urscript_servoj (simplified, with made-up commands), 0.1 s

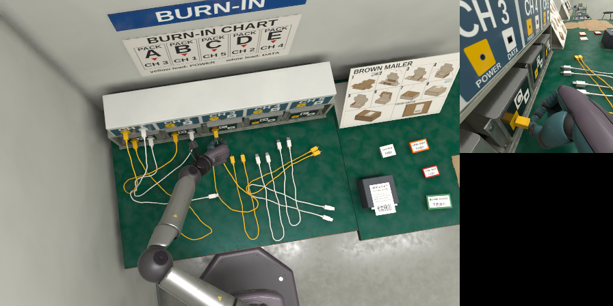R joints -46 82 -52 79 -4 21 147, 707 19 65, 66 -1 -75, -2 -100 -1, 0, tips 15 41 122, 16 54 125, 6 45 64, -10 42 57, -22 41 52. Torso joints 698. Base. Camera 363 34 1581, 18 -4 -98, -17 -99 0
servoj([-0.8069, 1.4250, -0.9039, 1.3829, -0.0768, 0.3586, 2.5653])
rq_move(255)
set_thumb([0.015, 0.041, 0.122])
set_index([0.016, 0.054, 0.125])
set_middle([0.006, 0.045, 0.064])
set_ring([-0.010, 0.042, 0.057])
set_little([-0.022, 0.041, 0.052])
set_torso([0.698])
set_base([0.000, 0.000, 0.0000])

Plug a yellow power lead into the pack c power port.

servoj([-0.8045, 1.4259, -0.9037, 1.3793, -0.0772, 0.3583, 2.5644])
rq_move(228)
set_thumb([0.015, 0.028, 0.125])
set_index([0.015, 0.066, 0.126])
set_middle([0.006, 0.044, 0.071])
set_ring([-0.010, 0.040, 0.065])
set_little([-0.021, 0.039, 0.058])
set_base([0.000, 0.000, -0.0003])
